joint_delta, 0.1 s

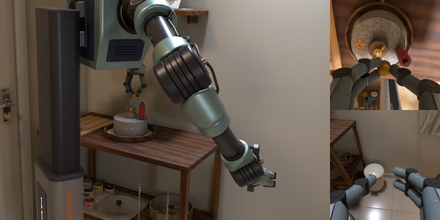R joints -50 65 95 1 30 126, 356 -410 988, 72 51 -47, 61 -79 7, 27, tips 0 -22 145, 12 21 147, -12 21 146. L joints -3 58 107 64 -99 138, 386 437 1065, -7 -8 -99, 54 -84 3, 12, tips 0 15 144, 12 -13 146, -12 -14 146. Torso joints 904. Base. Camera -490 -1220 1490, 52 82 -26, 85 -52 5

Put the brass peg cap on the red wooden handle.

R499500500501500499501t500501500i500499499m500500500 L549399543392415471488t500477488i500518492m500520491 B500500500
